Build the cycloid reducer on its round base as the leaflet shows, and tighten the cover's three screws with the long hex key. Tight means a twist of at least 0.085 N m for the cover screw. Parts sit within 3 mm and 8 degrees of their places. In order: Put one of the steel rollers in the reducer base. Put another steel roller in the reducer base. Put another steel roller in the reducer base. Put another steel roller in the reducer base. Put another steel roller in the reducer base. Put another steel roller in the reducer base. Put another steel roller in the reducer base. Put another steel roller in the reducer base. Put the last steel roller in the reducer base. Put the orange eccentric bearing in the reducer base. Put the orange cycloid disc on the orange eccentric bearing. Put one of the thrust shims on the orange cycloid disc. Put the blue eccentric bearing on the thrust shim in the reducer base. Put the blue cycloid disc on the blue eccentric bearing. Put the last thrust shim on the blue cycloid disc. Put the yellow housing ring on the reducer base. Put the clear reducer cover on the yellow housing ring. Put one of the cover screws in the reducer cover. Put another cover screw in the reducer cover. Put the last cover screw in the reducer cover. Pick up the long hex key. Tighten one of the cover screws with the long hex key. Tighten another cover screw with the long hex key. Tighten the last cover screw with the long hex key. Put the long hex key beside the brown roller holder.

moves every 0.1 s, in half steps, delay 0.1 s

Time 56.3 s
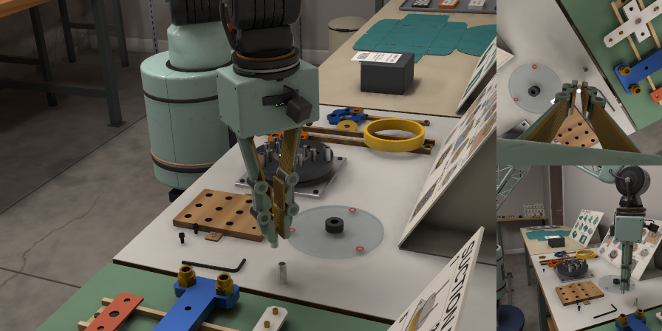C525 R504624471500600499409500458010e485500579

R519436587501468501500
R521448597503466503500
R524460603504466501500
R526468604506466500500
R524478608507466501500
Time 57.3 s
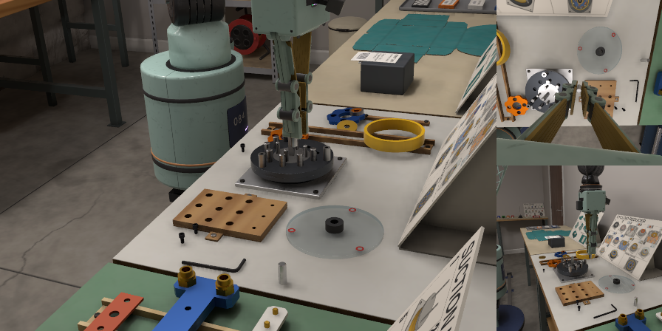C525 R516607522500600497449498414010e488461618

R526514610506464500500
R526522607504464501500
R524538603504464501500
R521550591506464500500
R515556566506468500500
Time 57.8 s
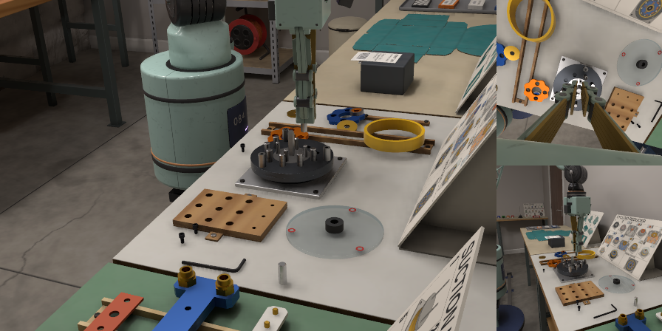C525 R522614549499600498479498402010e491452633

R510554539504476498500
R505538515
R502516504501496499500
R499502501
hold
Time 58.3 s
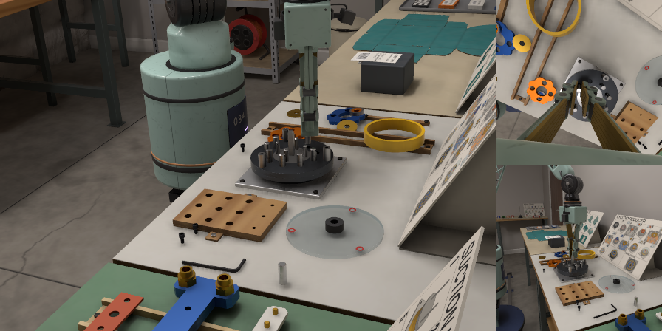C525 R524623557500600499493500400010e494453632

hold
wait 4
R500504500
R500510500
R500516500
R500518500
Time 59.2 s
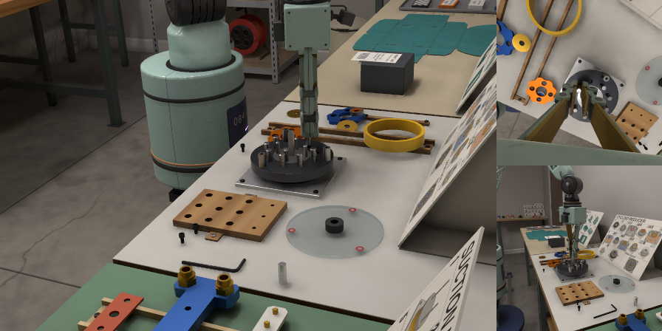C525 R524624557500600500493500400010e494453632

R500516500
R501512499500500500514
R500506500500500500505
hold
hold
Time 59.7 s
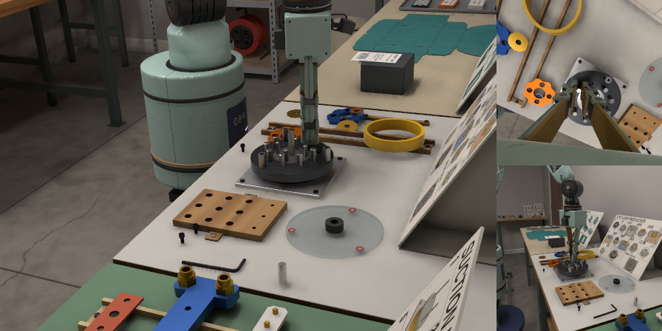C525 R524628557500600500493500400013e495455630

R500496500
R500478500
R500458494500498500510
R495446470500492500500
R488450442500488500500
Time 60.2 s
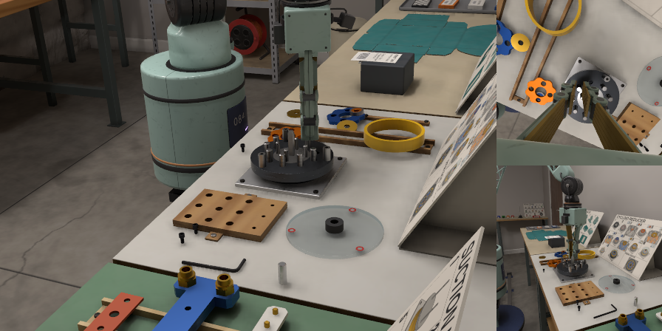C525 R524623557500600499494499400016e494453632

R483462416501486501500
R482474400501484501500
R480486390500484500500
R477490390500486500500
R477494390497486500500
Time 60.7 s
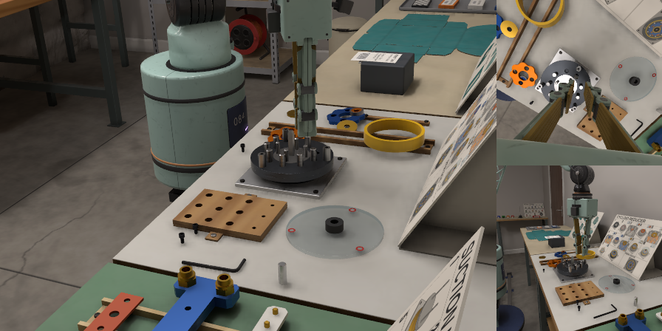C525 R520614536500600501507501400026e491457624

R478500389497486500500
R478502389497486500500
R478504389497486500500
R478508389494488500500
R478510389494488500500
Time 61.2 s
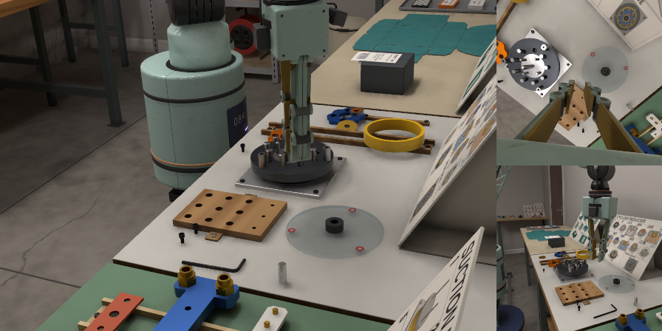C525 R515613508500600502519502402026e489471606

R478516389494486500500
R478518389496486502500
R480524390496486502500
R480530393494486500500
R479540394496486499500
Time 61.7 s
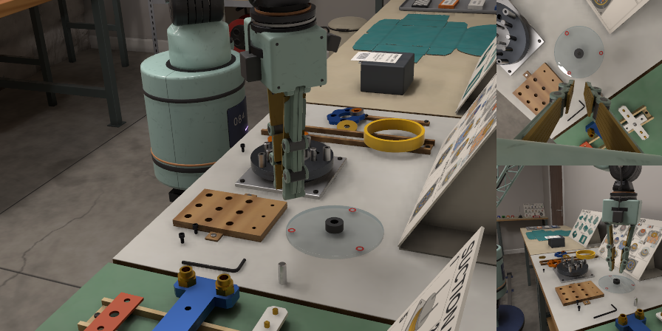C525 R509616480500600502531502405026e487490587

R482548403496486499500
R487558427494486500500
R490554458494490500500
R497532480494494500500
R498514493
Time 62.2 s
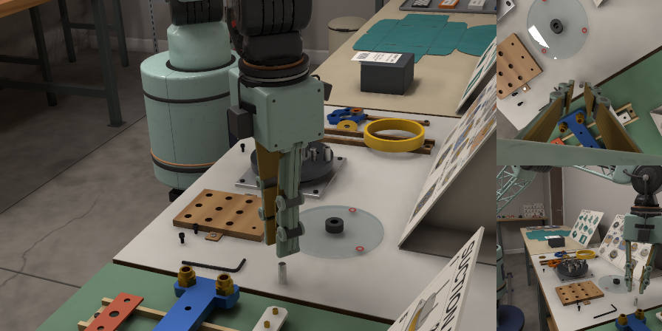C525 R505627460500600502542502409026e486513571

hold
R500500500
hold
hold
R500514500
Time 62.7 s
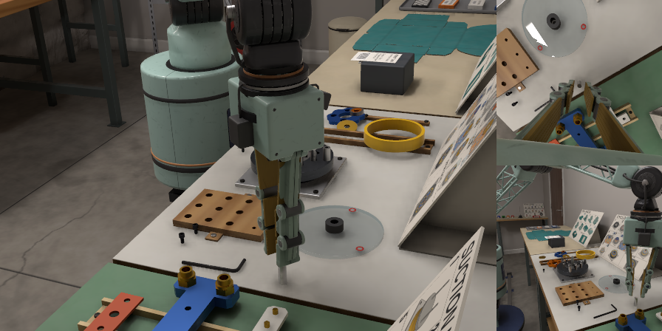C525 R505629459500600500543500410026e486513571

R501528499
R500534497
R500526500
R499514501
hold
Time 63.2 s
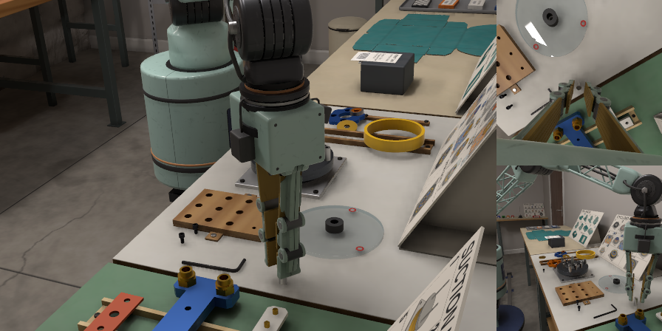C525 R505634459500600500543500410026e486515570

hold
R500500500499500499474
hold
hold
hold
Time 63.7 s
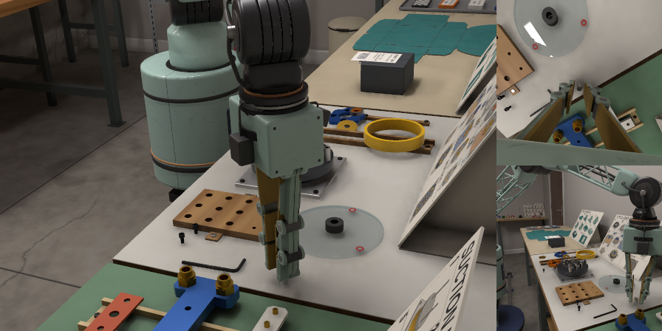C525 R505635459500600500543499410018e486515570

hold
hold
R501498499
R501490499
R501478501
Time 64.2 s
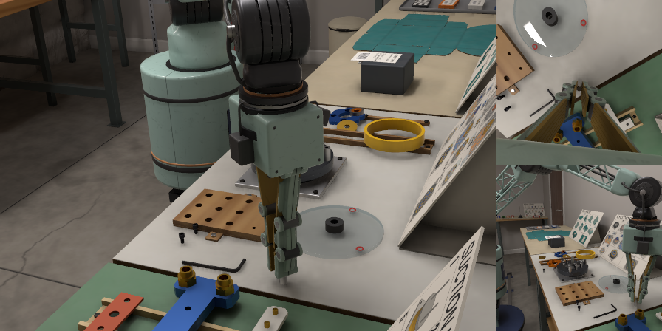C525 R505635459500600500543499410010e486515570

R502454510500498500500
R505434524500496500500
R511424549501494501500
R516430573501492501500
R520442590501492501500
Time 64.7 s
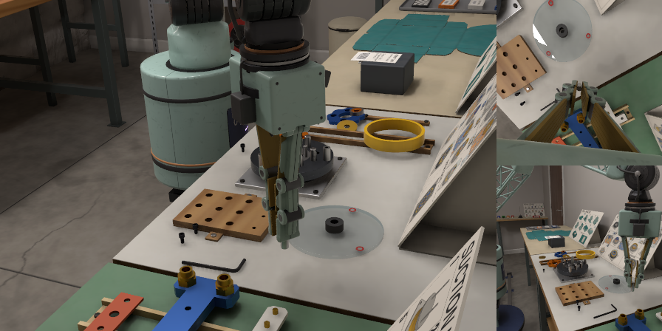C525 R507621466500600499546499411010e486504576

R521452600503492500500
R526466604506492500500
R526474607507492501500
R524480608506492500500
R524486608504492501500
